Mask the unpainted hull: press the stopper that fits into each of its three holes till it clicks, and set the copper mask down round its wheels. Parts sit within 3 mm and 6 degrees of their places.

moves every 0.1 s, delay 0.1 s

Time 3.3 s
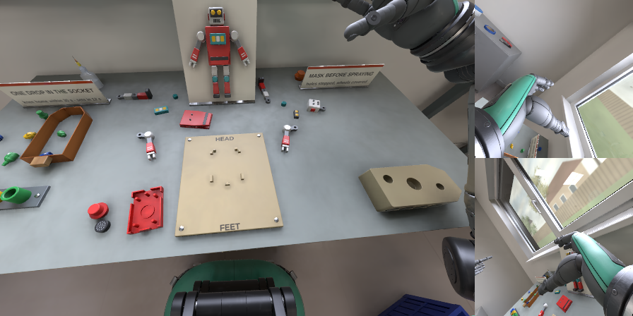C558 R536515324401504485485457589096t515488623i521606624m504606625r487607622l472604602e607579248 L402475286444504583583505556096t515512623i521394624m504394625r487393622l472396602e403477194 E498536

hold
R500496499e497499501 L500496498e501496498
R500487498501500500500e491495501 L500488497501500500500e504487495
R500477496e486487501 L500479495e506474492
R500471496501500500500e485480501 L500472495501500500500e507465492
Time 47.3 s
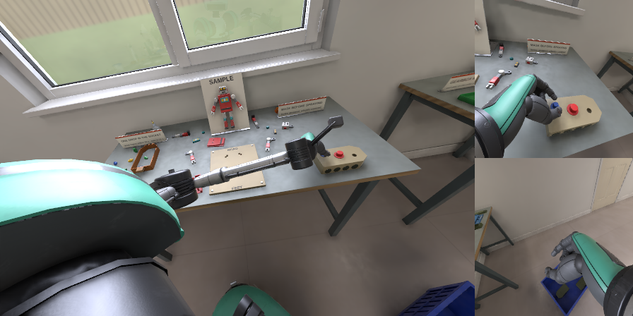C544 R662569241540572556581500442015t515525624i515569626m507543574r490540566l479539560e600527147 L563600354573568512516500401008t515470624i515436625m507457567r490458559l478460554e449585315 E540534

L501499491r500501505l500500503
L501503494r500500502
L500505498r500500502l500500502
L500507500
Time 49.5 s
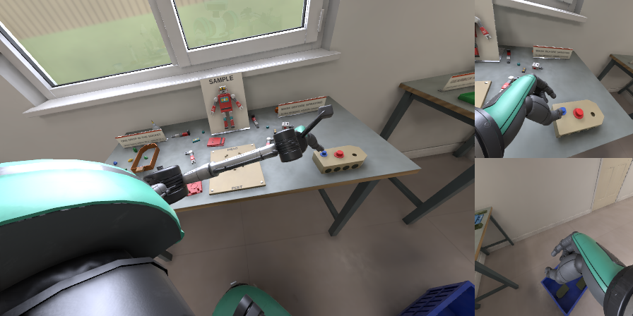C544 R662568241540572556581500442015t515525624i515569626m507543574r490540566l479539560e600526147 L554593356573568512516500401015t515474624i514431625m507457574r490459566l479461559e440581317 E540534

L447499528500493500500i500501500e455473496
L447499527500491500500e459471495
L446500527499490501500e462468495
L447499527499490501500e465464495
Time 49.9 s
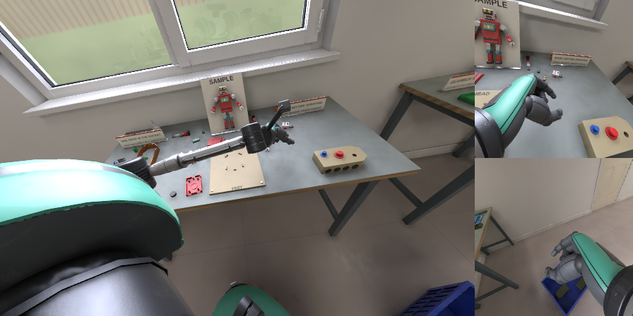C544 R662569241540572556581500442015t515525624i515569626m507543574r490540566l479539560e600527147 L533593368571568518524500403015t515474624i515432625m507457574r490459566l479461559e421570316 E540534

L447499528500489501500e469459495
L447500528500489501500
L446500527500489501500
L446499526500490500500
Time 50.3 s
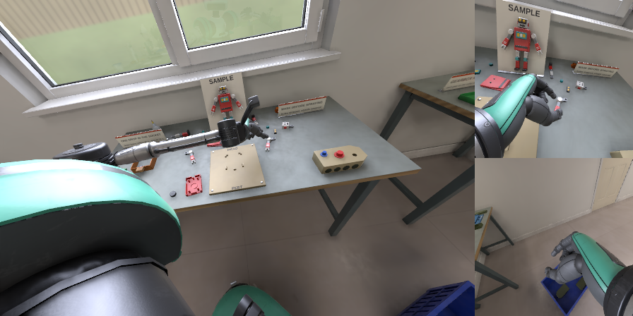C544 R662568241540572556581500442015t515525624i515569626m507543574r490540566l479539560e600526147 L511593379567569527538499408014t515474624i515432625m507457574r490459566l479461559e408553314 E540534

L446498524500490500500
L445498522499490501500
L443499520499490501500
L442499518500489501500e495467486
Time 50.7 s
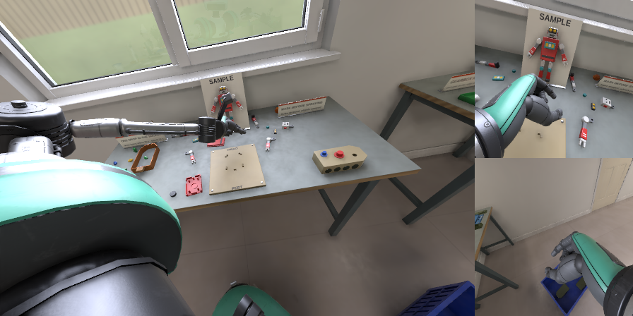C544 R662569241540572556581500442015t515525624i515569626m507543574r490540566l479539560e600526147 L490593389563569536550499414014t515474624i515432625m507457574r490459566l479461559e404527312 E540534

L441499516500489501500e490483483
L441499515500489501500e487492482
L441499513499490501500e488493482
L441500510499490501500e487497481
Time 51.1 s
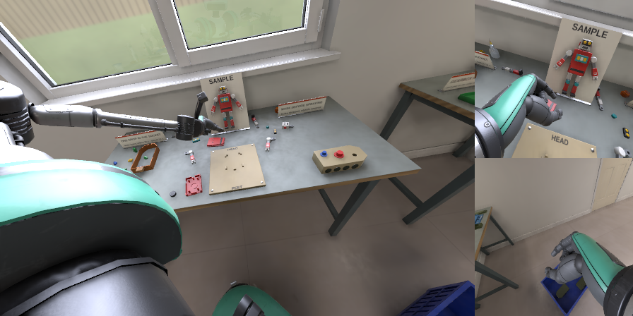C544 R662569241540572556581500442015t515525624i515569626m507543574r490540566l479539560e600526147 L466593396556570544562499422014t515474624i515432625m507457574r490459566l479461559e401517306 E540534

L441500507499489501500e487500481
L441500505500489500500e486502480
L440500503500489500500e487503480
L440500501500490501500e487504479
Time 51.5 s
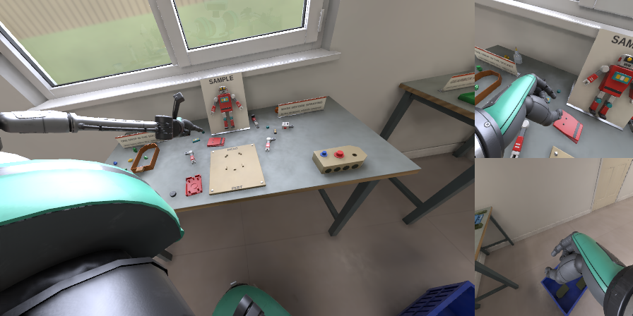C544 R662569241540572556581500442015t515525624i515569626m507543574r490540566l479539560e600526147 L442593399549570551573499432014t515474624i515432625m507457574r490459566l479461559e396516298 E540534

L440500499499490501500e489504480
L440500497499490501500e490502480
L440500494499489501500e491503480
L440499492500489501500e492502481
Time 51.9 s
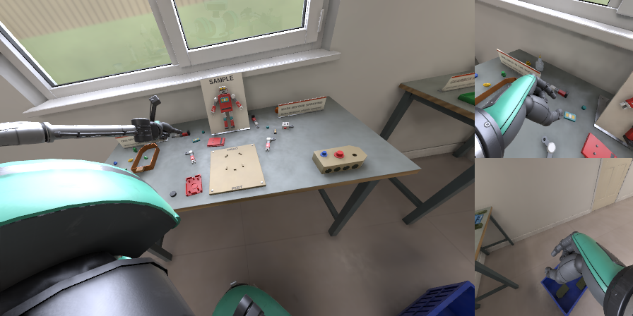C544 R662569241540572556581500442015t515525624i515569626m507543574r490540566l479539560e600526147 L415593399540571558583499444014t515474624i515432625m507457574r490459566l479461559e391517287 E540534

L441500491500489501500e492504482
L441500491500490501500e494502485
L441500491500490500500
L441500491499490500500
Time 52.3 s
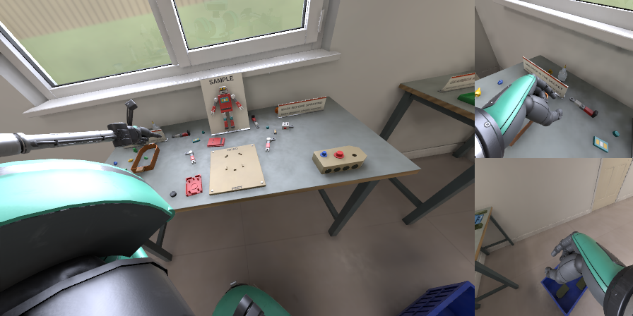C544 R662569241540572556581500442015t515525624i515569626m507543574r490540566l479539560e600527147 L394593397532571562589500455014t515474624i515432625m507457574r490459566l479461559e388519282 E540534

L442500491499489501500e497503492
L442501492499489501500
L443507495500491500500
L446517500
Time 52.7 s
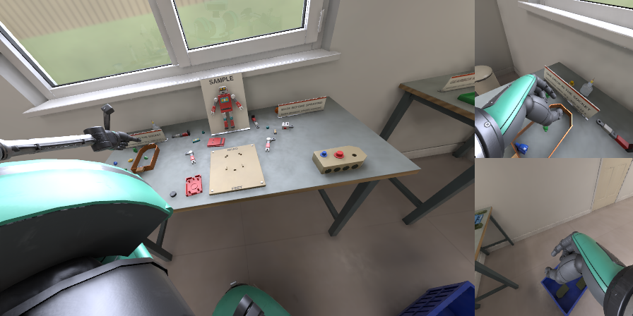C544 R662569241540572556581500442015t515525624i515569626m507543574r490540566l479539560e600527147 L370594393523572566595500468014t515474624i515432625m507457574r490459566l479461559e387519279 E540534

L461526506
L481530511
L497524511500500501500e501525512
L502512507
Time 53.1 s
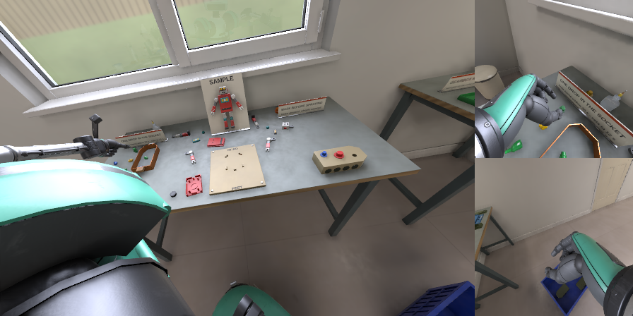C544 R662569241540572556581500442015t515525624i515569626m507543574r490540566l479539560e600527147 L354602395520572566596499471014t515474624i515432625m507457574r490459566l479461559e388525286 E540534

hold
hold
hold
hold
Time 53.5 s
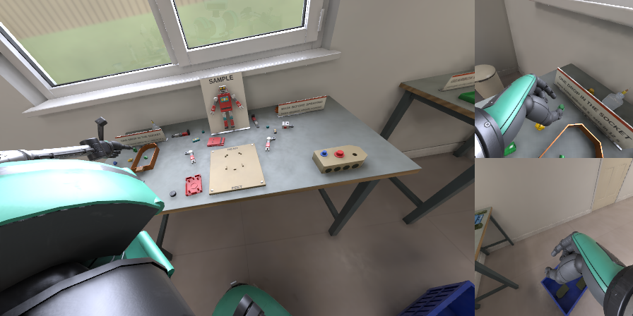C544 R662568241540572556581500442015t515525624i515569626m507543574r490540566l479539560e600526147 L354605396520572567596500471014t515474624i515432625m507457574r490459566l479461559e388529287 E540534

hold
hold
L501506505
L502512510t500498500i500503500
L504516513t500496500i501505500
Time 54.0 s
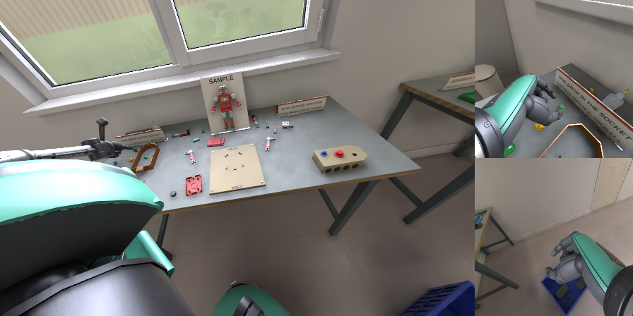C544 R662568241540572556581500442015t515525624i515569626m507543574r490540566l479539560e600526147 L354606398520572566596500471014t515474624i515433625m507457574r490459566l479461559e388529287 E540534

L503514511
L502508506t500500501i500501500
Lt500496499i500505499m500500499r500500499l500500499
Lt500499500i500501500m500499501r500501500l500501500
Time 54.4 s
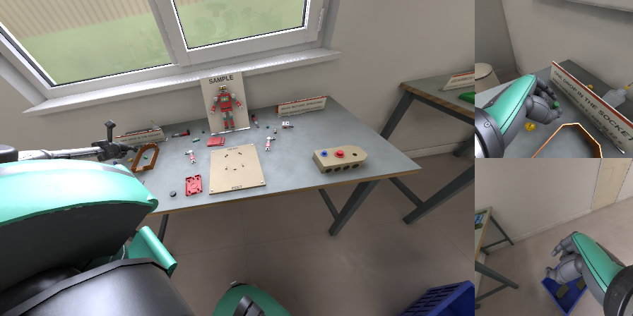C544 R662568241540572556581500442015t515525624i515569626m507543574r490540566l479539560e600526147 L355611401520572566596500471010t515471625i515437625m507457574r490459566l479461559e390533292 E540534

Lt500497499i500503499m500499500
L500500500t501494499i501506499m500500498r500500498l500500499
Lt500497500i500503500m499500500r500499500l500499500
Lt500498501r500500501
Lt500499500m500500501r500500501
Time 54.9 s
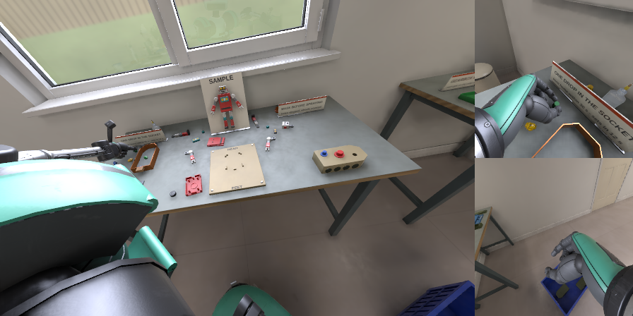C544 R662568241540572556581500442015t515525624i515569626m507543574r490540566l479539560e600526147 L355611401520572566596500471003t515467624i516441625m506457573r490460565l478461558e390534292 E540534

Lt500495498i501505498m500500498r500500498l501500499
L500498500t501491497i502509497m500500497r500500497l501500497
L500487500m500500497r500500497
L501474500t500491497i501509497m500500497r500500497l501500498
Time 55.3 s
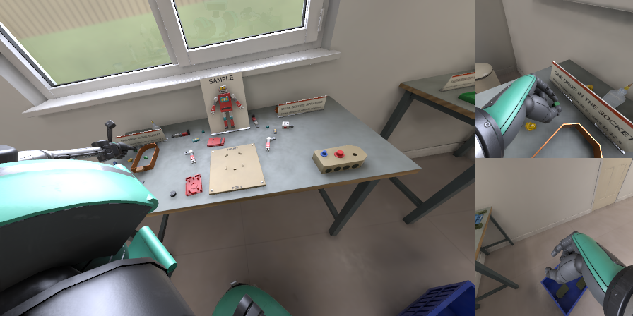C544 R662568241540572556581500442015t515525624i515569626m507543574r490540566l479539560e600526147 L356611401520572566596500471002t515466624i516442625m506456572r490460564l479460558e390533292 E540534

L509461499m500500497r500500497l501500498
L520455498t501491497m500500497r500500497l500500498
L535461497m500500497r500500497l500500498
L547473497
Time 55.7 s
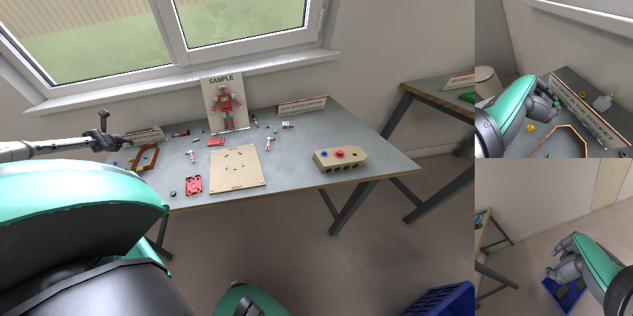C544 R662568241540572556581500442015t515525624i515569626m507543574r490540566l479539560e600526147 L359598401519572566596500472001t515466623i516443624m506456568r490460561l479460555e389525288 E540534

L556486497500506499500m500500497r500499497l500499498
L557494496500511499500
L557499496500515500500m500500497l500499498
L558500496500517500500
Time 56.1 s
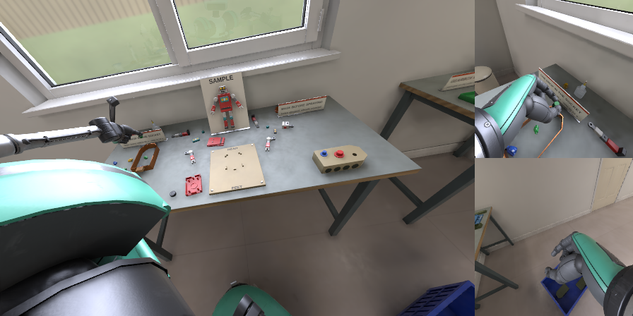C544 R662568241540572556581500442015t515525624i515569626m507543574r490540566l479539560e600526147 L379590399524572565594500465001t515466623i516443624m506456565r490459557l479459552e388521282 E540534

L558500496500517500500m500499498r500499499l500499499
L557500496500517499500
L558500496500517499500
L558501496500517499500r499498499
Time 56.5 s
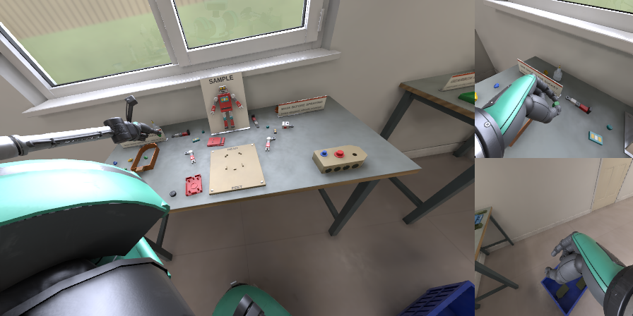C544 R662568241540572556581500442015t515525624i515569626m507543574r490540566l479539560e600526147 L403590397538572558584500445002t515466623i516443624m506455563r490459556l478458551e387521280 E540534

L558501496500517500500
L557500496500517500500
L557500495500516500500
L557500494500516500500
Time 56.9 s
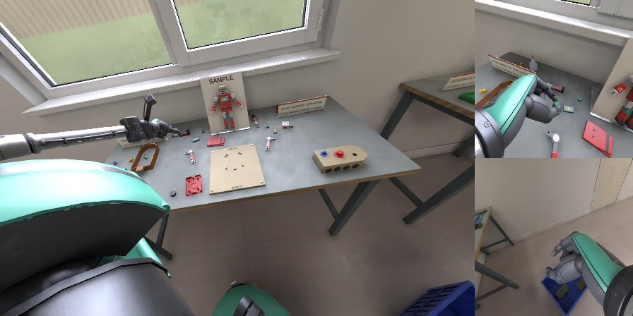C544 R662568241540572556581500442015t515525624i515569626m507543574r490540566l479539560e600526147 L426590395550572548569500427002t515466623i516443624m506455562r490457556l478458551e388522283 E540534

L558500493500517500500
L558499493500517499500
L558500492500517499500
L557500492500516500500
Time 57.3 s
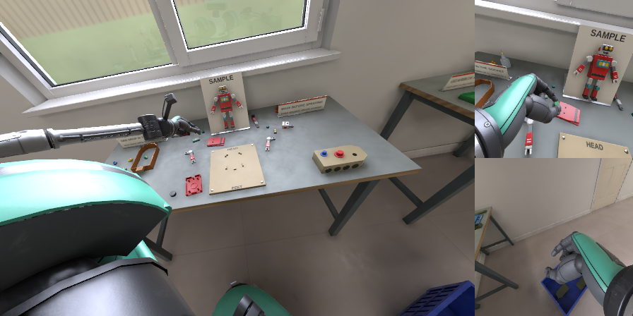C544 R662568241540572556581500442015t515525624i515569626m507543574r490540566l479539560e600526147 L450590392560572535551500414002t515466623i516443624m506455562r490457556l478458551e390523289 E540534

L557500491500516500500
L557500490500516500500
L557500489500517500500
L557500488500517500500
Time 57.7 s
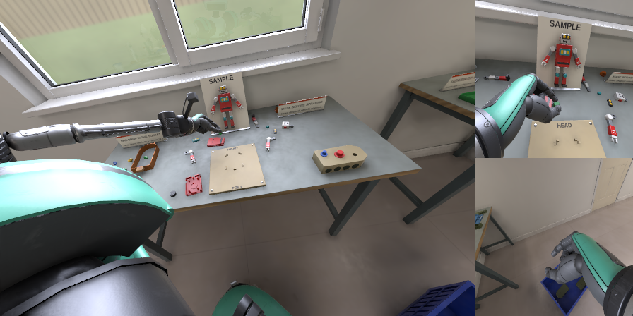C544 R662568241540572556581500442015t515525624i515569626m507543574r490540566l479539560e600526147 L473590388566572521530500405002t515466623i516443624m506455562r490457556l478458551e393526297 E540534

L557500488500516500500
L557500488500516500500
L556500487500516500500
L556499485500516500500
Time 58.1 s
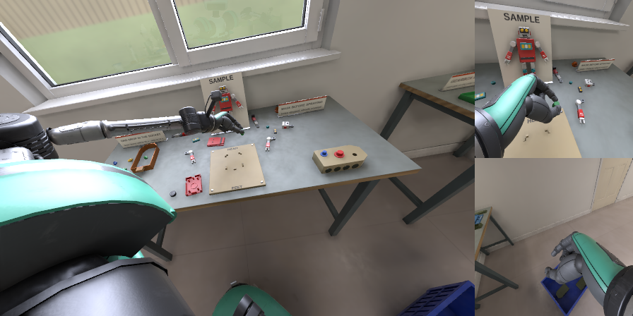C544 R662568241540572556581500442015t515525624i515569626m507543574r490540566l479539560e600526147 L496590383569572506508500400002t515466623i516443624m506455562r490457556l478458551e399532307 E540534

L556499485500516499500
L557499484500516499500
L557500484500516500500
L557500483500517500500e534518523
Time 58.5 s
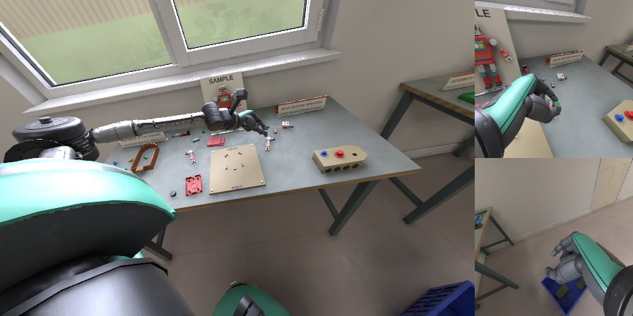C544 R662568241540572556581500442015t515525624i515569626m507543574r490540566l479539560e600526147 L518590376569572490486500401002t515466623i516443624m506455562r490457556l478458551e408541316 E540534

L556500483500517500500
L556499483500516500500
L556501482500516500500
L556499482500516500500
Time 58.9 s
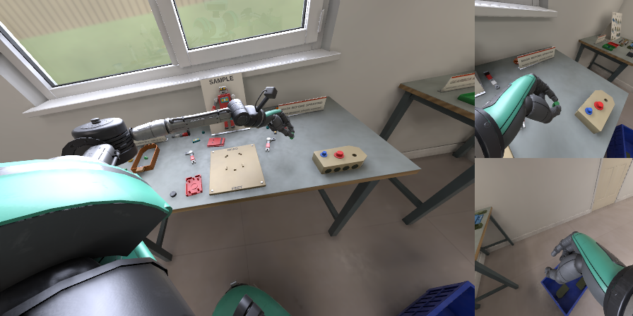C544 R662569241540572556581500442015t515525624i515569626m507543574r490540566l479539560e600527147 L541590369564572474463499407002t515466623i516443624m506455562r490457556l478458551e423548325 E540534

L556500482500514500500
L556500482501511500500e548509511
L556501481501507500500e548507508
L555502481e547506504
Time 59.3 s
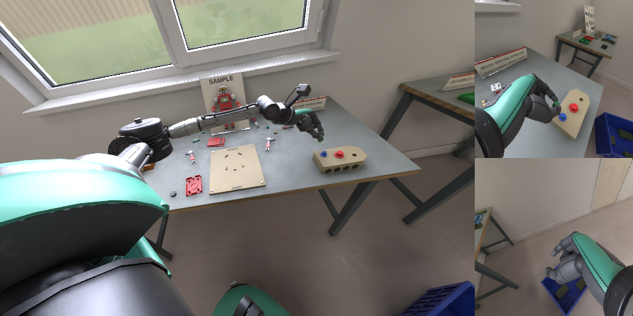C544 R662569241540572556581500441015t515525624i515569626m507543574r490540566l479539560e600527147 L563591361558572462445499416002t515466623i516443624m506455562r490457556l478458551e441554331 E540534

L551509481e545509500
L545515484e541510497
L529521490e528510496
L514522496
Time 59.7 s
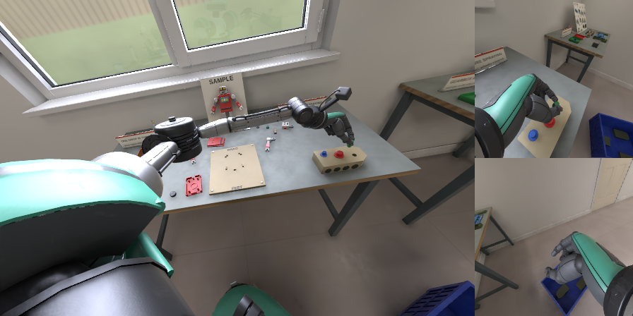C544 R662569241540572556581500441015t515525624i515569626m507543574r490540566l479539560e600527147 L584594354556572460443500418002t515466623i516443624m506455562r490457556l478458551e460557332 E540534

L502515500
L499506500
hold
L500500500
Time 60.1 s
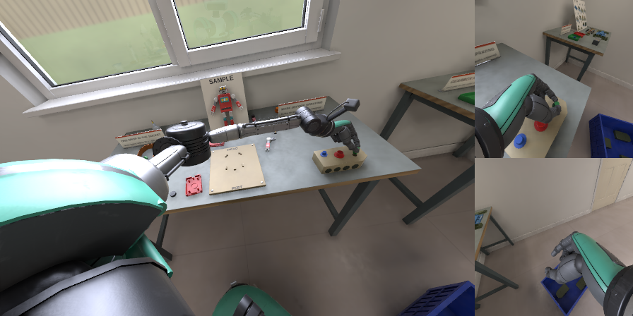C544 R662569241540572556581500442015t515525624i515569626m507543574r490540566l479539560e600526147 L588600353557572461443500418002t515466623i516443624m506455562r490457556l478458551e464559330 E540534

hold
hold
hold
L501502499
L502504498
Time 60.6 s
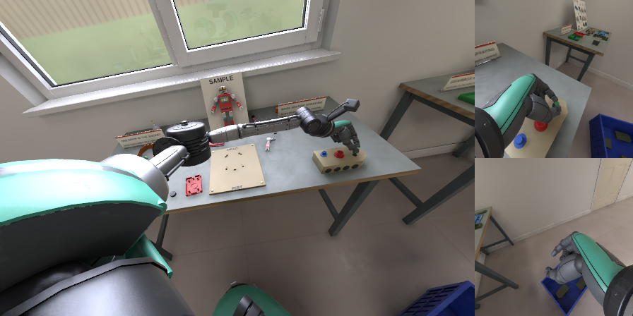C544 R662569241540572556581500442015t515525624i515569626m507543574r490540566l479539560e600526147 L588600353557572461443500418002t515466623i516443625m506455562r490457556l478458551e464559330 E540534

L502507498
L501507499t501493498i501507498
L500508499t500498499i500502499
L499509499t499500500i500499500
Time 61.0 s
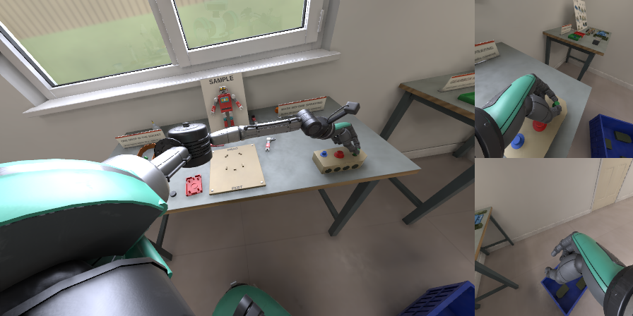C544 R662569241540572556581500442015t515525624i515569626m507543574r490540566l479539560e600527147 L589601353557572461443500418002t516466623i516443624m506455562r490457556l478458551e465560330 E540534

L500507499t499501500i500498500
Lt500501500i500498500
Lt500501500i500498500
L500499500
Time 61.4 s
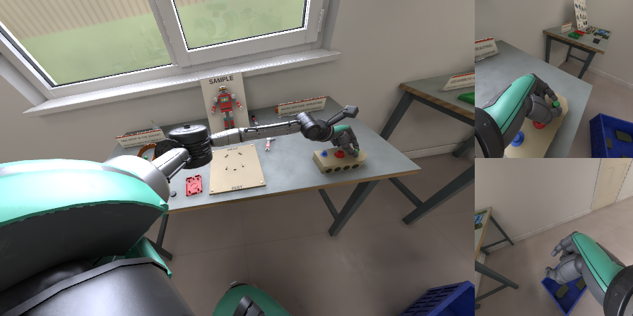C544 R662569241540572556581500442015t515525624i515569626m507543574r490540566l479539560e600527147 L588604352557572461443500418007t516469624i516440625m506455562r490457556l478458551e464561330 E540534

L500496499
L499491498t499499499i499500500
L497489496
L494490493
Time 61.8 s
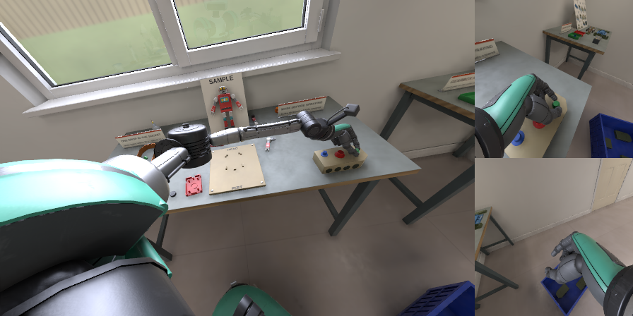C544 R662569241540572556581500442015t515525624i515569626m507543574r490540566l479539560e600526147 L588602352557572461443500418007t515469623i515438625m506455562r490457556l478458551e464561330 E540534

L493494492i500501500
L494499493
L497503495
L499505497
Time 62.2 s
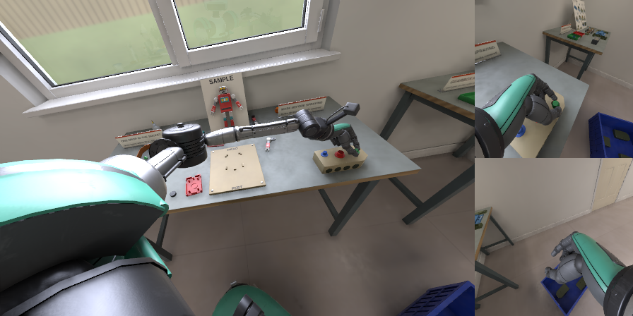C544 R662569241540572556581500442015t515525624i515569626m507543574r490540566l479539560e600526147 L586600349557572461443500418007t515469623i515438625m506455562r490457556l478458551e461560330 E540534

L500507500
L500509500
L499510500t501500500
L499509499i500501499
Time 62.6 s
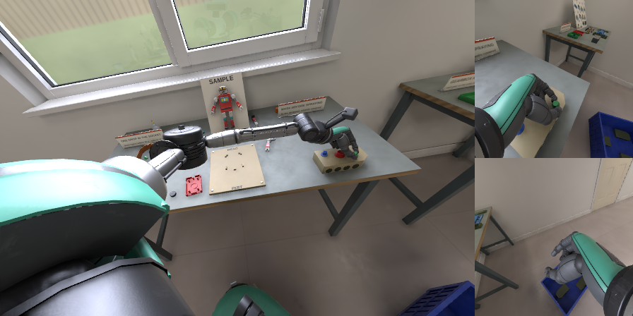C544 R662569241540572556581500442015t515525624i515569626m507543574r490540566l479539560e600526147 L586603349557572461443500418007t515469623i515439625m506455562r490457556l478458551e461562330 E540534

L500506500
L500503500t499500501
Li500501500
Li500499500m500501512r500503510l501503508
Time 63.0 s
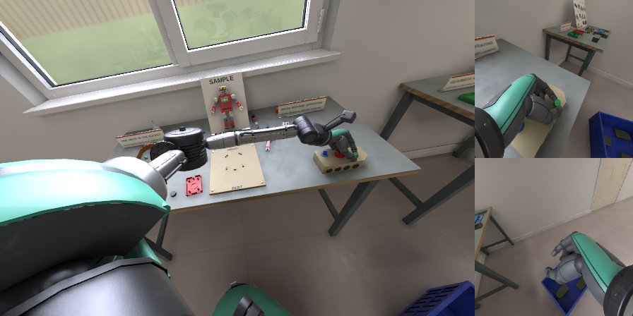C544 R662569241540572556581500442015t515525624i515569626m507543574r490540566l479539560e600527147 L586605349557572461443500418007t517469624i516439624m506455562r490457556l478458551e461563330 E540534

Lt498496499i501504499m500501510r500503508l501502507
L500501500t498497499m500500504r500501503l501501502
L500500501i500503500m500500497r500499499
L501499502t500499500i500501500m500500498l500500499
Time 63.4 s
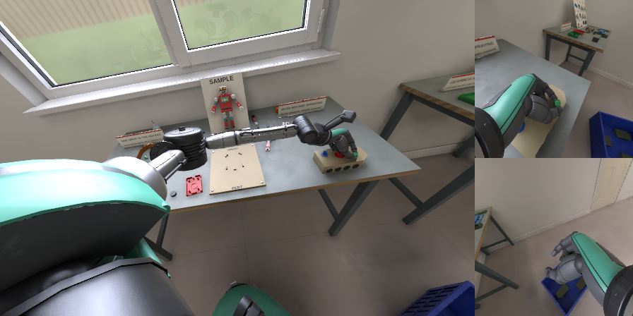C544 R662569241540572556581500442015t515525624i515569626m507543574r490540566l479539560e600527147 L585604349557572461443500418006t517468624i516439624m506456570r490459561l479460556e461562330 E540534

L502498503t501500500i500499500m500500502r500501501l500500501
L502497503t500501500i500498500m500500502r500501501
L502496503t500502500i500498500
L501496502t500502500i500498500
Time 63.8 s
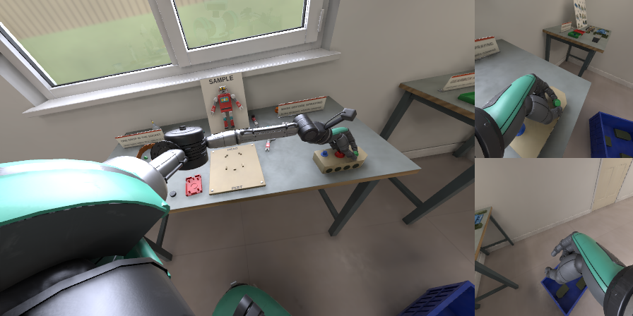C544 R662569241540572556581500442015t515525624i515569626m507543574r490540566l479539560e600526147 L586604350557572461443500418008t517469624i516438625m507456571r490460562l478460556e461562330 E540534

L501496500t500503500i500498500m500500501r500500501l500500501
L500496499t499503500i499497500m500500502r500500502l500500502
L500495499i499497501
L499496500m500500502r500500502
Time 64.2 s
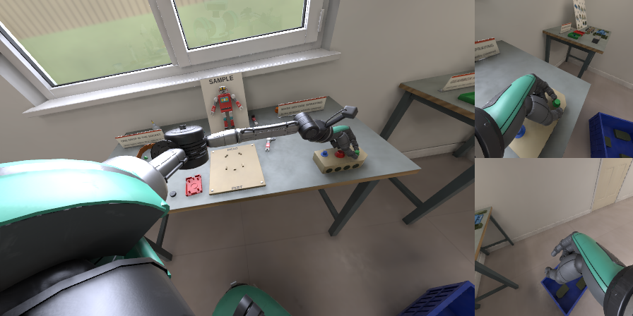C544 R662569241540572556581500442015t515525624i515569626m507543574r490540566l479539560e600526147 L586602350557572461443500418012t516473624i516435625m507456572r490460563l478460558e462562330 E540534

Li500498500r500500502l501500501
Lt499501501i500499500r500500502
hold
hold
hold
